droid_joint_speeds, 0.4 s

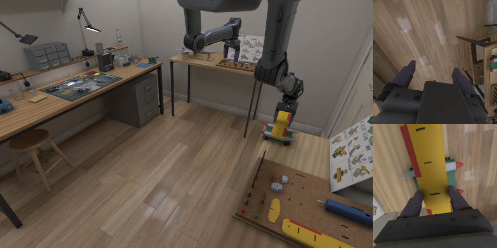R joints 5 -4 -16 63 6 -70 -20, 416 -123 933, -1 0 -100, -51 86 1, 65. L joints 6 8 8 96 29 -105 -37, 448 383 1144, 0 0 -100, 0 -100 0, 94. Torso joints 786. Base. Camera -521 -682 1534, 43 72 -55, 86 -50 1

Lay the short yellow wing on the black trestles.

[0.03, -0.01, 0.01, -0.11, -0.01, 0.08, 0.01, 0.42, 0.00, 0.00, 0.00, 0.00, 0.00, 0.00, 0.00, 0.00, 0.000, 0.000, 0.000, 0.000]
